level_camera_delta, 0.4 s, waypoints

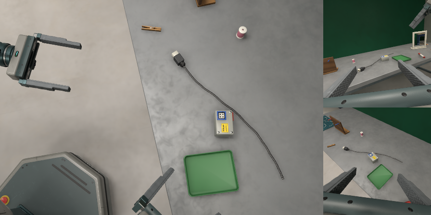R 64 658 -25, 44 73 52, 73 6 -68, 128. L -267 791 338, 98 7 -16, -16 -3 -99, 128. Camera 955, 0 97 26, 100 0 0

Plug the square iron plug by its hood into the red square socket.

R501502503501501502460 L502501501500500500460
